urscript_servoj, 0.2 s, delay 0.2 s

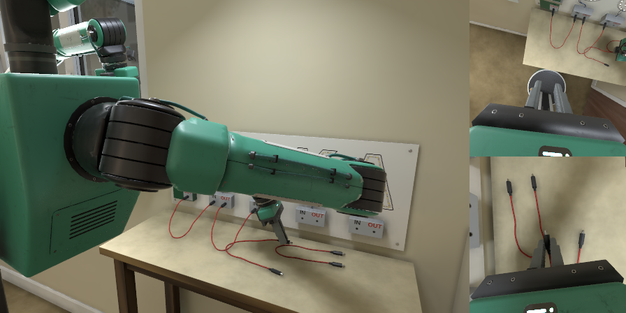R joints 70 40 -92 101 -124 98 -40, 576 -263 71, 9 -41 -91, -97 -22 0, 11. L joints 129 40 -84 135 -58 94 -75, 337 132 464, 20 4 -98, 15 -99 -1, 26. Torso joints 739. Camera -210 -586 532, 82 52 -23, 54 -84 0
servoj([1.2288, 0.6957, -1.6043, 1.7566, -2.1562, 1.7077, -0.6912]) # right
rq_move(230) # right
servoj([2.2519, 0.7033, -1.4623, 2.3478, -1.0152, 1.6432, -1.3168]) # left
rq_move(195) # left
set_torso([0.739])

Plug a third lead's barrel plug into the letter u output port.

servoj([1.2621, 0.6916, -1.6463, 1.8105, -2.2184, 1.6270, -0.9053]) # right
rq_move(255) # right
